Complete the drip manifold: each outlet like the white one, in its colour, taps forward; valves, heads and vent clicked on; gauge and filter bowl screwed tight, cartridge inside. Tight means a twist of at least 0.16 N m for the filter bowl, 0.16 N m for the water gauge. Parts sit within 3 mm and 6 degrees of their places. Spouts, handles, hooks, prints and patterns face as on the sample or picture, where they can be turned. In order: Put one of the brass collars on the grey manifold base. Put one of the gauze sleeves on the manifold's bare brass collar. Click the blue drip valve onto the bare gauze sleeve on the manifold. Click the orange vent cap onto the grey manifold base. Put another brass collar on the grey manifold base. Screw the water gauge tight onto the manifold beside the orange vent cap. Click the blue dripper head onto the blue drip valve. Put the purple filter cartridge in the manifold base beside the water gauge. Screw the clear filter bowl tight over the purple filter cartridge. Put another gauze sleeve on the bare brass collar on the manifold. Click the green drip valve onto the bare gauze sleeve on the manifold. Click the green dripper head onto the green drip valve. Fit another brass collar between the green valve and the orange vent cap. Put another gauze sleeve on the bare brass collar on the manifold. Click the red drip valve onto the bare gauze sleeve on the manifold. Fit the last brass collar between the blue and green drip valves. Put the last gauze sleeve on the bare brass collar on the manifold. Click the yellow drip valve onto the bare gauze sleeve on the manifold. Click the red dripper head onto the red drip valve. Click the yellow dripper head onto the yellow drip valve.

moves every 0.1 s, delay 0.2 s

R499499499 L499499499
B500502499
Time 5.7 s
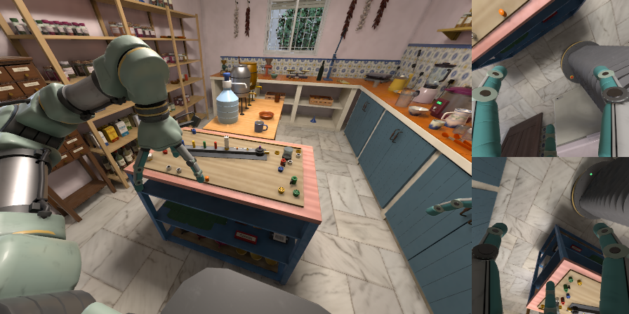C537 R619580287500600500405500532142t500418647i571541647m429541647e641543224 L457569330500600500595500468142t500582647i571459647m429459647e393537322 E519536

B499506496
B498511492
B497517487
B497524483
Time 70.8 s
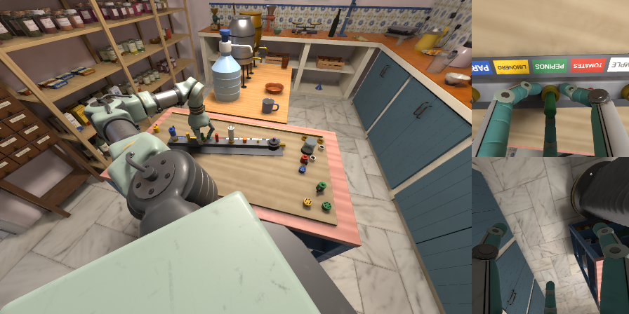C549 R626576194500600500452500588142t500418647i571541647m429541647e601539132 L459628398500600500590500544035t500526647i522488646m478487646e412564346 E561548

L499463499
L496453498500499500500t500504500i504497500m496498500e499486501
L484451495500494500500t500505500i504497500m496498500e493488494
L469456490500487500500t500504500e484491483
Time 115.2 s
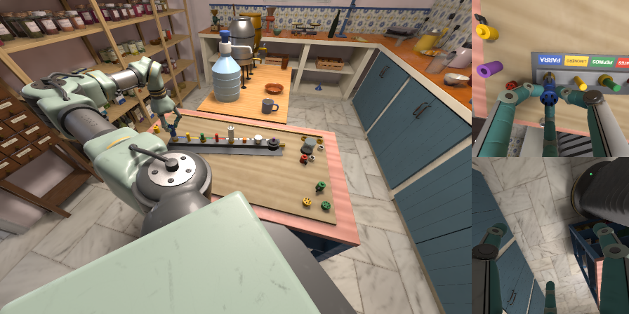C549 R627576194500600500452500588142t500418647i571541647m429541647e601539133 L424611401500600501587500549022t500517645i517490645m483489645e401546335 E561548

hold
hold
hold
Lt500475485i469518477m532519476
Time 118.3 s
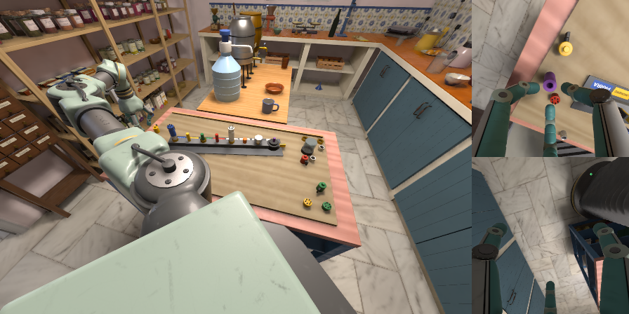C549 R627576194500600500452500588142t500418647i571541647m429541647e601539132 L387617406500600500568500573040t500528646i524486646m476486646e405551338 E561548

hold
hold
L499506499
L499515498
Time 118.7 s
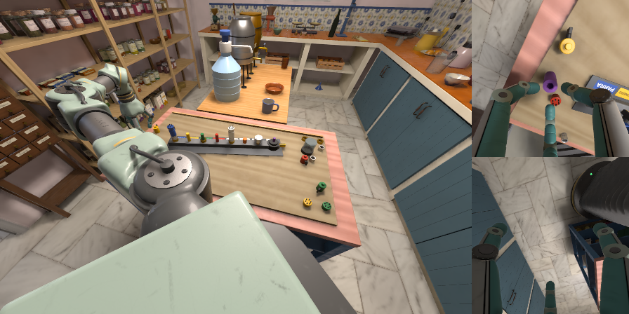C549 R627576194500600500452500588142t500418647i571541647m429541647e601539132 L388618406500600500568500573040t500528646i524486646m476486646e405552338 E561548

L499522498
L500524498t500496500i498502500m503502500
L500519499i497502500
L500514499t500495500m503502500
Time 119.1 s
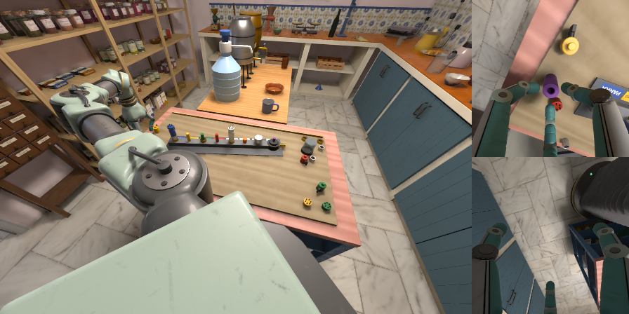C549 R627576194500600500452500588142t500418647i571541647m429541647e601539132 L388625405500600500568500573039t500528646i524486646m476486646e405555338 E561548

Lt500495500i497502500m503502500
Lt500496500i497502500m503502500
Lt500495500i497502500m503502500
Lt500495500i497502500m503502500
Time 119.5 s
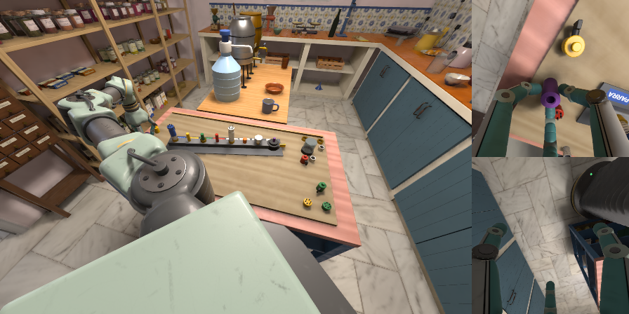C549 R627576194500600500452500588142t500418647i571541647m429541647e601539132 L388629405500600500568500573029t500521646i521488646m480488646e405557339 E561548

Lt500498500i499500500m503502500
Li498501499m502501499e500504500
Lt500496497i494504497m506504497e500510499
Lt500492496i490506495m509505495e500516497
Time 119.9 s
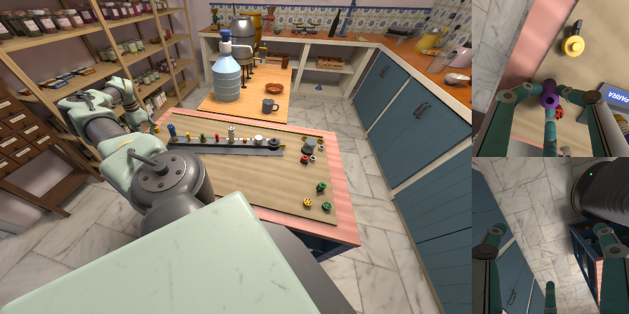C549 R627576194500600500452500588142t500418647i571541647m429541647e601539132 L388629405500600500568500573026t500520647i520488647m482489647e405558339 E561548

Lt500494497i493504497m507504497e500518497
Le501519498
Le502518499
L500498499e503516500
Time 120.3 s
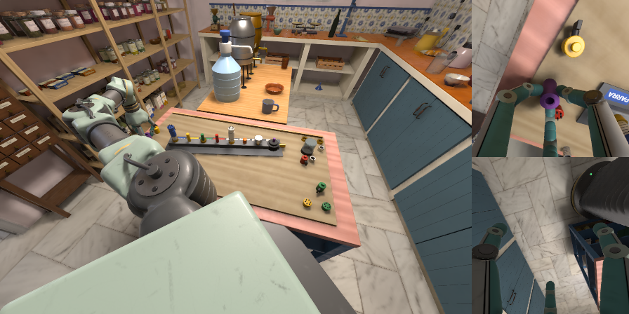C549 R627576194500600500452500588142t500418647i571541647m429541647e601539132 L388629405500600500568500573024t500519646i519489646m482489646e405564338 E561548

Le504516501
Le505516501
hold
hold
